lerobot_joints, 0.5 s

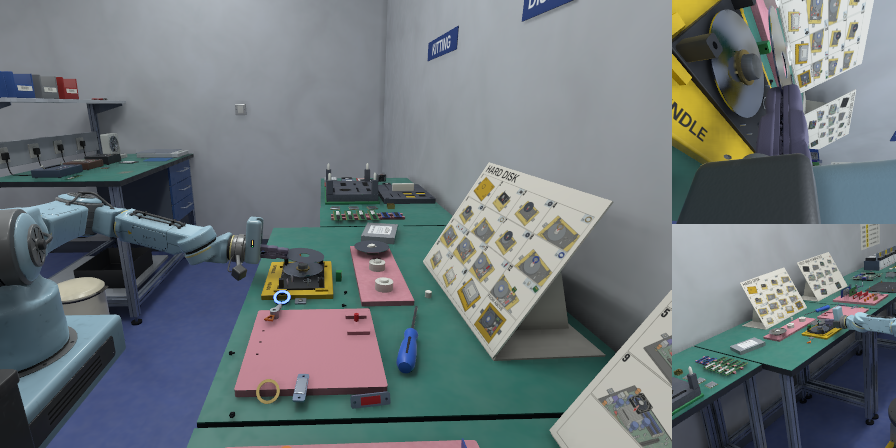R joints -20 96 -75 128 23 -22 0, 376 -399 884, -1 -99 -12, 0 -12 99, 0. Torso joints 502. Base. Camera -508 -496 1219, 96 -3 -29, -3 -100 0
{"j1.pos": -20.4, "j2.pos": 95.9, "j3.pos": -74.7, "j4.pos": 128.3, "j5.pos": 23.1, "j6.pos": -22.1, "j7.pos": -0.1, "grip.pos": 0, "t1.pos": 502.2, "forward.pos": 0.0, "left.pos": 0.0, "turn_left.pos": 0.0}

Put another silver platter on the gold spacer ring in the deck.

{"j1.pos": -20.8, "j2.pos": 97.2, "j3.pos": -73.4, "j4.pos": 127.5, "j5.pos": 24.1, "j6.pos": -21.9, "j7.pos": 0.6, "grip.pos": 0, "t1.pos": 502.2, "forward.pos": 0.0, "left.pos": 0.0, "turn_left.pos": 0.0}
